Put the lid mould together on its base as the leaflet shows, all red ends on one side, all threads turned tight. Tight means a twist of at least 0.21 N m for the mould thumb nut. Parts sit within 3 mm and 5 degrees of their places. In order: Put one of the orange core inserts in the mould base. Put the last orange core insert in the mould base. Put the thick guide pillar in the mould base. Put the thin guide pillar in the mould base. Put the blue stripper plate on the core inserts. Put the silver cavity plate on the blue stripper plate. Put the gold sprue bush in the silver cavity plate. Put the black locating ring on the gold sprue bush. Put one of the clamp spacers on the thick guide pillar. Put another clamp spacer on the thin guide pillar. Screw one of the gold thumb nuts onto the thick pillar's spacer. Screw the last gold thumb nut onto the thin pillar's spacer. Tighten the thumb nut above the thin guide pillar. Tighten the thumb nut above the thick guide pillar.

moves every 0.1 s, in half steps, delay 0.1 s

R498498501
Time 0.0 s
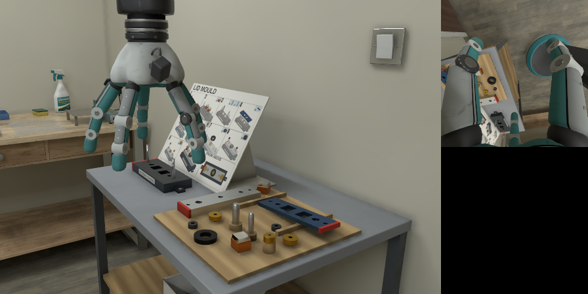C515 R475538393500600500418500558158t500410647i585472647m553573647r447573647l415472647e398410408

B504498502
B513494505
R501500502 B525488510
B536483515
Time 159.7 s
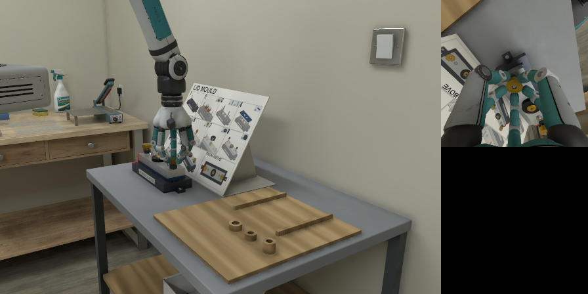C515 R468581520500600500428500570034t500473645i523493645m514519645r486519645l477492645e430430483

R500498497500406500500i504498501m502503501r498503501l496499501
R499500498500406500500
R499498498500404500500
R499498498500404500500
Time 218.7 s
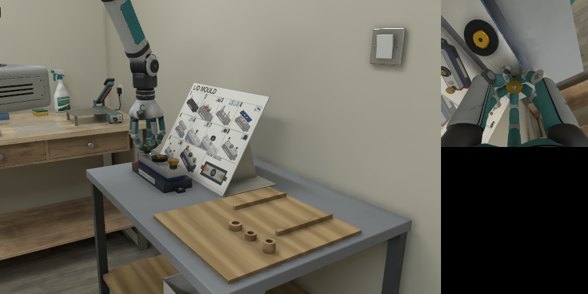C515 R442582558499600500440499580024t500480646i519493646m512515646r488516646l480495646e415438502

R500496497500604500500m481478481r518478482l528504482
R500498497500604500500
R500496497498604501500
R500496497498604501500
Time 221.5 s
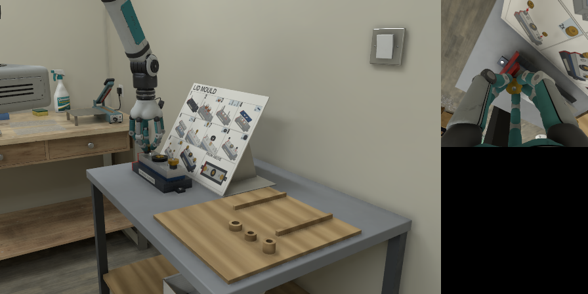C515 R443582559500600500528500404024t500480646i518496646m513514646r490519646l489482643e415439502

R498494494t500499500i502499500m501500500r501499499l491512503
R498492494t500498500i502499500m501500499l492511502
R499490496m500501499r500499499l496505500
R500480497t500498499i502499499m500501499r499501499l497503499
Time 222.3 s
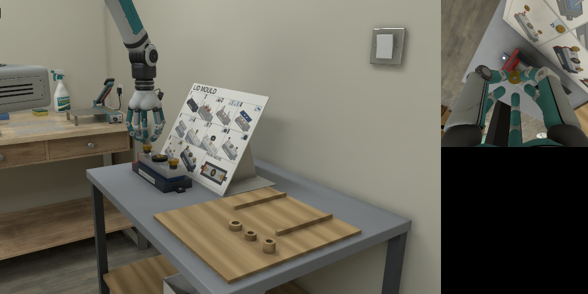C515 R442573558500600500527500404041t500470646i527491646m519521646r485524646l472493646e413434499

R487422468t500489500i511496500m506511500r492509500l489495500
R479428458t500488500i512496500m506511500r492510500l488495500
R476440450t500488500i512496500m507510500r492510500l488496500
R476456450t500488500i512496500m507510500r492510500l488496500
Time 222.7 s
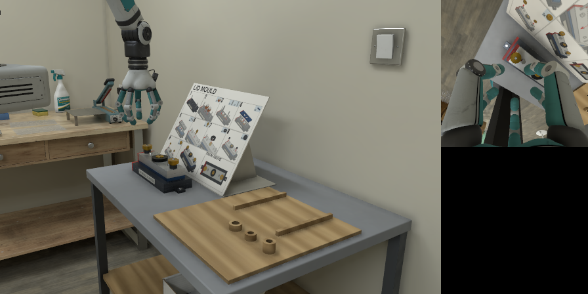C515 R438557551500600500527500404070t500456646i540487646m525534646r476534646l459487646e408421489

R479470458t500489500i512496500m507510500r492510500l488496500
R486484471t500491500i510497500m506509500r494508500l491497500
R494492485
R499496491i503499500
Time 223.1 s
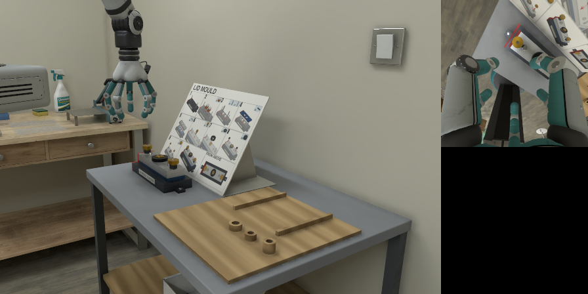C515 R434552543500600500527500404096t500443646i553483646m533545646r467545646l446483646e404414482

hold
hold
hold
hold
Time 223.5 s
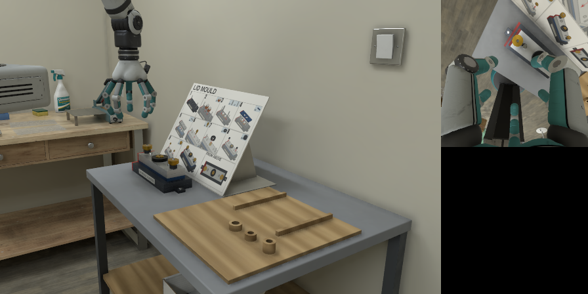C515 R434552543500600500527500404100t500442646i555482646m534547646r466546646l445482646e404414481

hold
hold
hold
hold
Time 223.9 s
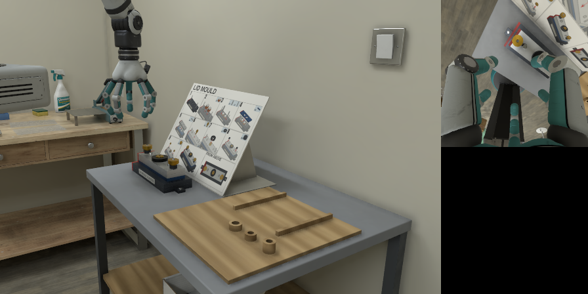C515 R434552543500600500527500404100t500442646i555482646m534547646r466546646l445482646e404414481

done
